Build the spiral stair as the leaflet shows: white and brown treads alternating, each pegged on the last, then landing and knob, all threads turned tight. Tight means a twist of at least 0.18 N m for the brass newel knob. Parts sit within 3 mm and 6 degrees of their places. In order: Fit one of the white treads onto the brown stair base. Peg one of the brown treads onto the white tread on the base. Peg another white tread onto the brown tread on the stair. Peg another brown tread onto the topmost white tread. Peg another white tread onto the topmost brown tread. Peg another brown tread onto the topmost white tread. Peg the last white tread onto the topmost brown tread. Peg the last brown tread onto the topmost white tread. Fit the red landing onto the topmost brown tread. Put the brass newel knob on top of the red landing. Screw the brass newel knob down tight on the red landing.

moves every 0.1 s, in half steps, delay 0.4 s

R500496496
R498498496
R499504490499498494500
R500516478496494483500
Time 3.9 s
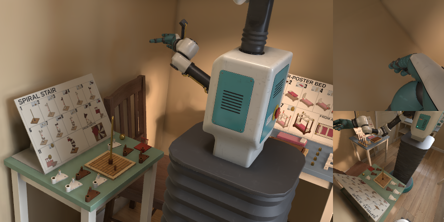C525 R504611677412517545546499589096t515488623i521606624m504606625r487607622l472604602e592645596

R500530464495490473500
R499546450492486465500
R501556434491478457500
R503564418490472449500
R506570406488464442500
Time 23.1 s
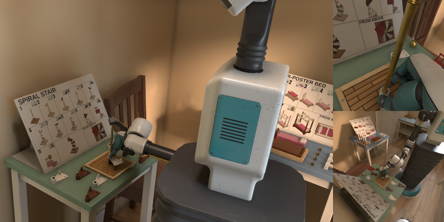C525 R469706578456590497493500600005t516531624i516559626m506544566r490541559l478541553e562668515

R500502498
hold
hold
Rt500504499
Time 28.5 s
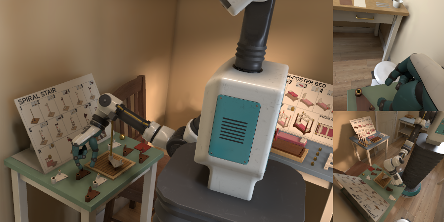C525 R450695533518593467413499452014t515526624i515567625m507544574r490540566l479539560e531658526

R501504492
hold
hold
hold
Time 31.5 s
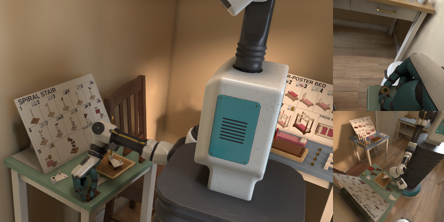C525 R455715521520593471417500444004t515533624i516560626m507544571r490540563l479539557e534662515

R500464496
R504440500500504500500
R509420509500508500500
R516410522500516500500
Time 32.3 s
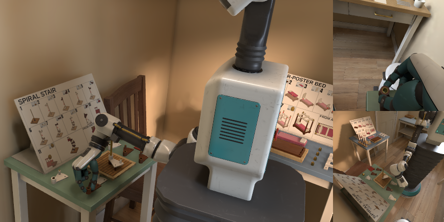C525 R456702522518594470415500447004t515532625i516560625m507544567r490541560l478541554e538663516

R531448550500538500500
R531452550500538500500
R531456550500538500500
R529458549500536500500
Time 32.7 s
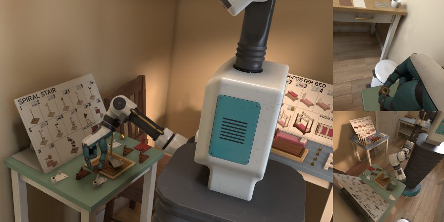C525 R461688530512593466406500466004t515532625i516560625m507544567r490542559l478541553e546664523

R529460551500538500500
R529462551500538500500
R527464549500538500500
R525464549500538500500
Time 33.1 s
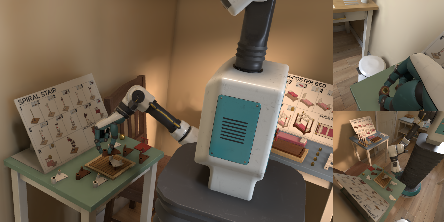C525 R468677542501594465400500497004t515532625i516560625m507544567r490542559l478541553e562662538

R523466551500536500500
R522466553500538500500
R520466553500538500500
R519468550500538500500t501506498
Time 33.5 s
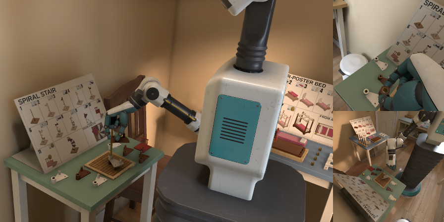C525 R473669554491593465403500524004t515532625i516560625m507544567r490542559l478541553e575654550

R515468550500538500500
R511470549500538500500
R505472547500538500500
R499476542500536500500
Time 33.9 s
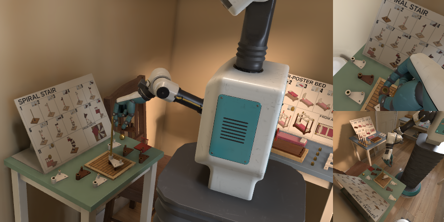C525 R478663565482593469413500549004t515532625i516560625m507544567r490542559l478541553e586640563

R494480536500532500500
R483484524500526500500
R473490511500522498500
R468496499500516498500
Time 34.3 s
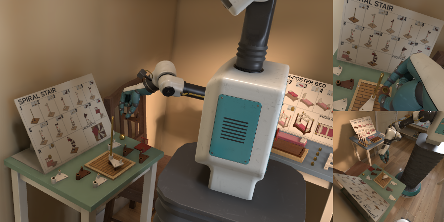C525 R480657576474593475430500571004t515532624i516560625m507544567r490542559l478541553e588632568

R469500491502510500500
R479500490502506500500
R491498493
hold
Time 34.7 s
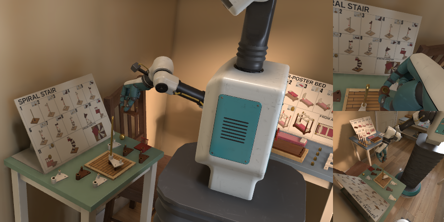C525 R477654581470593479443500582004t515532624i516560625m507544567r490542559l478541553e579643562

hold
hold
R489502493500498500500
R479506488500496500500
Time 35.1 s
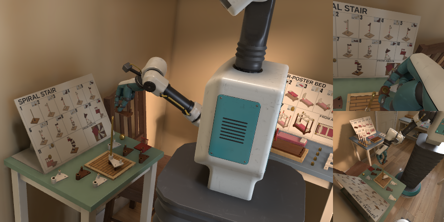C525 R472655580470593481447500585004t515532624i516560625m507544567r490542559l478541553e568653552

R477512485
R483516488500498500500
R491522493
R498526498
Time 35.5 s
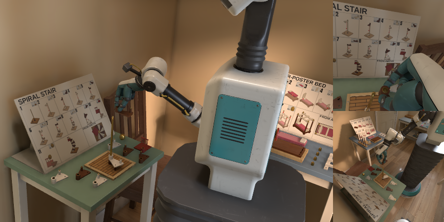C525 R471655579470593480446500584004t515532624i516560625m507544567r490542559l478541553e564655550

R500540498
R500556498
R500578498
R500596496
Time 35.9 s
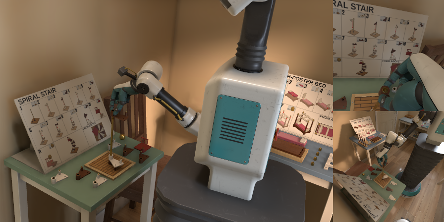C525 R468660578470593480445500583004t515532624i516560625m507544567r490542559l478541553e562658545

R500604496500498500500
R500602498
R500588498
R500572498
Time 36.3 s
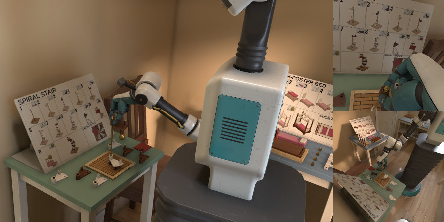C525 R469674578470593480445500583004t515532624i516560625m507544567r490542559l478541553e566662538

R500548498502500500500
R500530498
R500514498
hold
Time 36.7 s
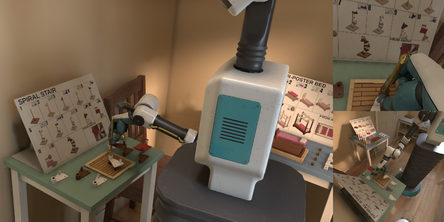C525 R469694578471593479444501583004t515533624i516560625m507544567r490542559l478541553e568664531

hold
hold
R498496498500502500500
R498494498500504500500
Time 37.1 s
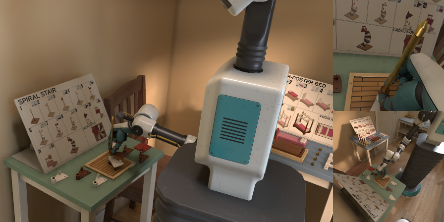C525 R469700578470593480444500583004t515533624i516560625m507544567r490542559l478541553e568665530

R500498498
R500504498
R500506498
R500506498
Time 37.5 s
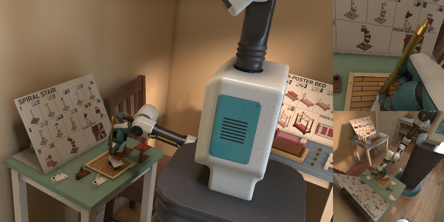C525 R469700578470593480445500583004t515533624i516560625m507544567r490542559l478541553e568665529

R500504498
R500504498
hold
hold
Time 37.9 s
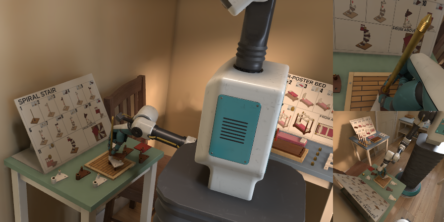C525 R469701578470593480445500584004t515533624i516560625m507544567r490542559l478541553e567665529

hold
Rt500503499i500497499
Rt501500500i500499500
Rt500498500i500502500
Rt500496500i500504500
hold
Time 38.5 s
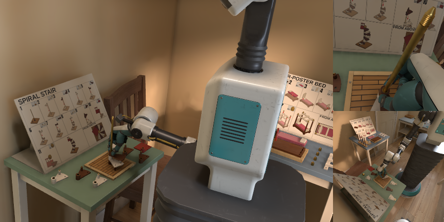C525 R469702578470593480445500584004t515532624i516560625m507544567r490542559l478541553e567665528

Rt500498500i500503500m500500502r500499501l500500501
Rm500499503r500498503l500499503
Rm500499504r500498503l500499504
Rm500499503r500499503l501499504
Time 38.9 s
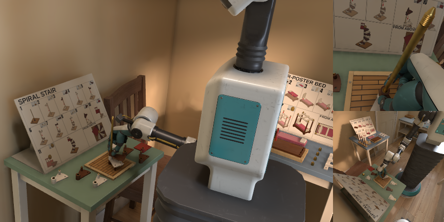C525 R469702578470593480445500584010t515529624i516564625m507544567r490542559l478541553e567665528

hold
Rm499500502r500500502
Rr500500502l500500501
Rm500501502
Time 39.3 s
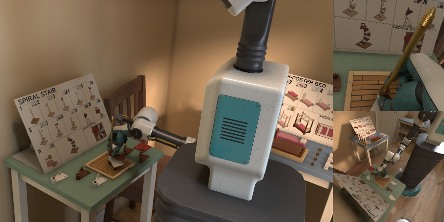C525 R469702578470593480445500584011t515528624i516565625m507543570r490540562l478540557e567665528

R500494500t500498500i499502500r500500502l500500501
R510480505r500501501
R521464510
R531456509
R534454500
R539462476500496502500
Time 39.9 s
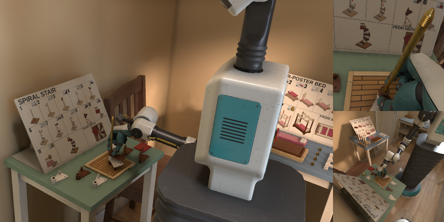C525 R469701579470593480445500584013t515527624i515567625m507543574r490540566l479539560e568665530

R540472450500492502500
R531482433498488502500
R516488423498486502500
R490494426498484500500
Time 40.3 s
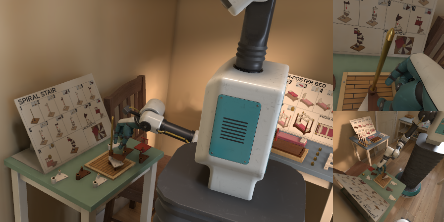C525 R475693579470593480445500584014t515526624i515568625m507543574r490540566l479539560e575663535

R465498432498482500500
R432498438500476502500
R412500442498472502500
R396500454498470502500
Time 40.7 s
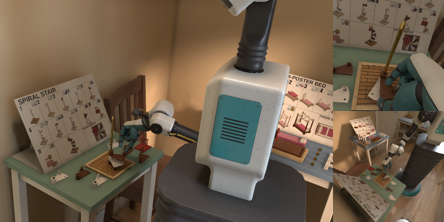C525 R481690566470593477438500579014t515526624i515568625m507543574r490540566l479539560e584663530

R393502470498472500500
R387504486498472500500
R384508495498472502500
R387512502500474504500
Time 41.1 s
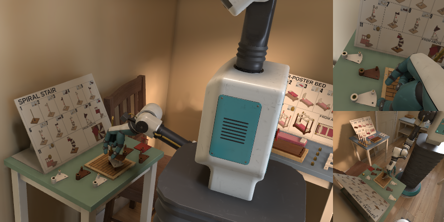C525 R467691553474592471425500567014t515526624i515568625m507543574r490540566l479539560e569668517

R391516502500476502500
R408520498500482502500
R428524496500488502500
R456524493500492502500
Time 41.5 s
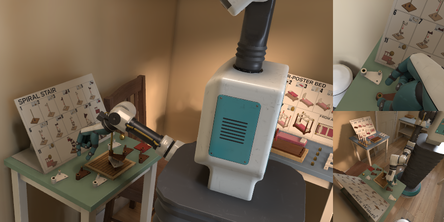C525 R443693550480592465413501550014t515526624i515568625m507543574r490540566l479539560e545666517

R479518494
R492510495
R498502496500500500500
hold
